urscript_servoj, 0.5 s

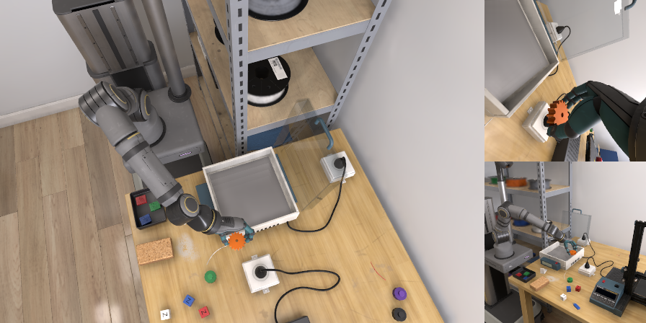R joints 17 28 35 94 32 33 -106, 554 190 891, 42 1 -91, 8 100 5, 45, tips 13 8 105, 17 65 106, 3 66 105. Torso joints 433. Camera 735 154 1821, -40 12 -91, 32 95 -1
servoj([0.2946, 0.4868, 0.6107, 1.6480, 0.5519, 0.5756, -1.8418])
rq_move(112)
set_thumb([0.013, 0.008, 0.105])
set_index([0.017, 0.065, 0.106])
set_middle([0.003, 0.066, 0.105])
set_torso([0.433])

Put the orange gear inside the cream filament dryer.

servoj([0.4688, 0.5128, 0.8523, 1.9822, 0.7012, 0.4930, -2.2675])
rq_move(159)
set_thumb([0.014, 0.022, 0.103])
set_index([0.017, 0.056, 0.104])
set_middle([0.003, 0.061, 0.104])
